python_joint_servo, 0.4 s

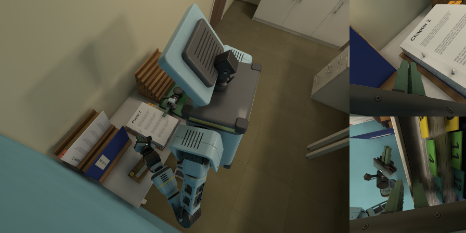R joints 18 40 -49 105 122 -36 -8, 297 -33 78, 9 99 -14, -1 -14 -99, 17. L joints -10 39 -13 132 29 -31 140, 367 194 118, 74 -50 -44, -66 -49 -57, 4. Torso joints 497. Base. Camera 60 495 1126, 14 -46 -87, -92 -39 6
right.servo_j([0.320, 0.696, -0.857, 1.839, 2.137, -0.633, -0.148])
right.gripper.move(0.017)
left.servo_j([-0.180, 0.688, -0.229, 2.298, 0.513, -0.547, 2.450])
left.gripper.move(0.004)
torso.move(0.497)
base.move(0.000, 0.000, 0.000)

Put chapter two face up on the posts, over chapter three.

right.servo_j([0.308, 0.772, -0.840, 1.868, 2.131, -0.641, -0.124])
left.gripper.move(0.007)
